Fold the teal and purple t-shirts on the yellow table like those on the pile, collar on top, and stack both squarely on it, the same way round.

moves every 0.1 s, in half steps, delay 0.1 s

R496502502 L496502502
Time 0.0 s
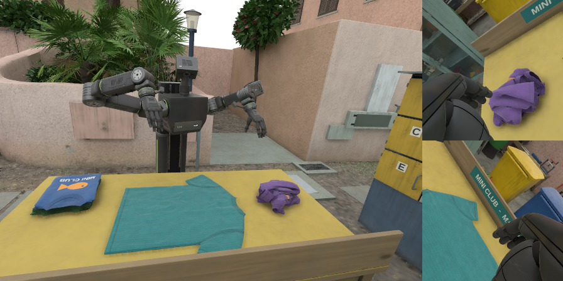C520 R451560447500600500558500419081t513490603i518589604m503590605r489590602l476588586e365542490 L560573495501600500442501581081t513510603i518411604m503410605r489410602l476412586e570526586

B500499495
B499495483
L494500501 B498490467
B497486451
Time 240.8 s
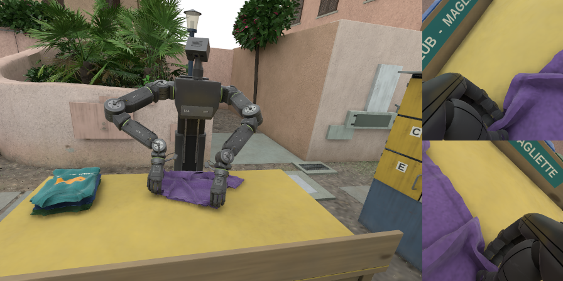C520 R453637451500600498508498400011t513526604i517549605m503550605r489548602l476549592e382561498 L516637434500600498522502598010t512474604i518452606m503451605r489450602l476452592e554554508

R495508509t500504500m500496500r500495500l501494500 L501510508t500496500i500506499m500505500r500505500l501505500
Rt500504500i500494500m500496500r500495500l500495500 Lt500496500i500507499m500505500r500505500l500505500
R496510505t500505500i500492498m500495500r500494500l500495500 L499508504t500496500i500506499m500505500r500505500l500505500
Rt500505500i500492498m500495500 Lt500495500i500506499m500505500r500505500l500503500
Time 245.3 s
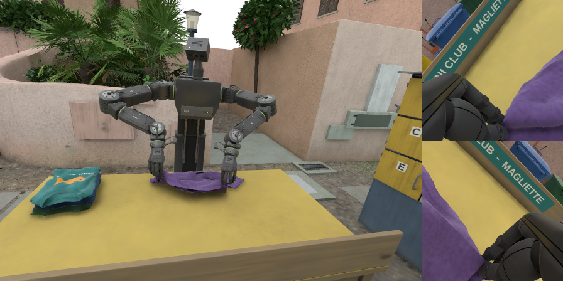C520 R454615450501600493519493402000t512533604i519543606m502541605r489538602l477540592e375551500 L525615443499600493517507598000t513470605i519458605m507458606r489462602l477460592e574540517

R502450507494494498500 L514448527494498501500
R504444508494492498500e518490484 L516442531493496502500e559468551
R504440508494492498500e510476485 L515438536493496502500
R505432509493490496500e514470483 L515432538492496501500
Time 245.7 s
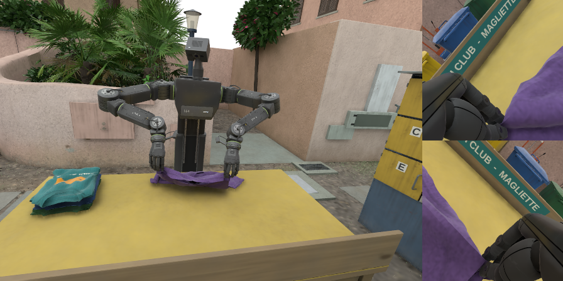C520 R455608451502599490521490403000t512533604i519543606m502541605r489538602l477540592e374549501 L528608447498600490515510598000t513470605i519458605m507458606r489462602l477460592e578537520

R504428511493490496500 L515426541492496501500
R503424513491488498500 L516422544492496501500
R504420514491488498500 L514420546492496501500
R504418514491488498500 L513416547492496501500
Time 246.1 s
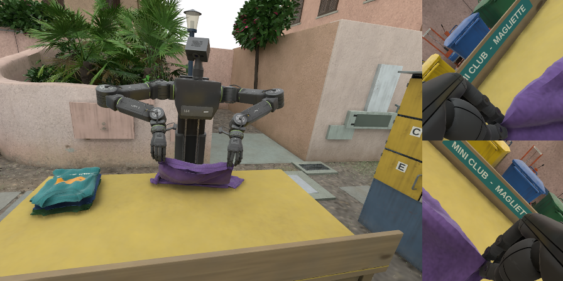C520 R457595453504599486527485405000t512533604i519543606m502541605r489538602l477540592e370543503 L531595453498599485512515598000t513470605i519458605m507458606r489462602l477460592e586529528

R504414514490488497500 L510414547492494501500
R503412515490488497500 L509412549492494501500
R503410518490490497500 L505410551489494501500e548470584
R501408521488490495500 L501406552489496501500
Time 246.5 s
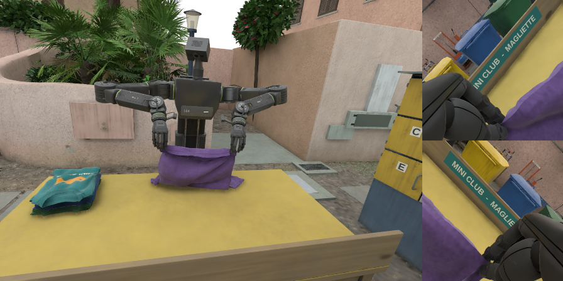C520 R458583454507598481532480408000t512533604i519543606m502541605r489538602l477540592e369540505 L533583460497598480510520598000t513470605i519458605m507458606r489462602l477460592e590526534

R498408524489492494500e520460483 L497406554487496500500
R497406529489492494500e517460483 L495406556489496501500
R493408531489492494500e514456486 L493406556487496500500
R492408532488492495500 L491406555489496501500
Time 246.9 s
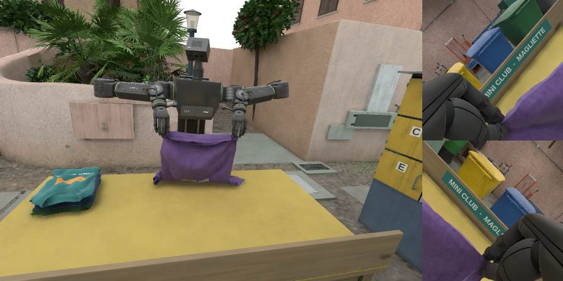C520 R459566458510596475536473411000t512533604i519543606m502541605r489538602l477540592e365534509 L534566469497596472507528596000t513470605i519458605m507458606r489462602l477460592e594518544

R490408534488492495500 L488408555488496498500
R490408534488492495500 L488408552490496500500
R492410532489492494500 L489410551490496500500
R490412531489492494500 L489410548489498501500
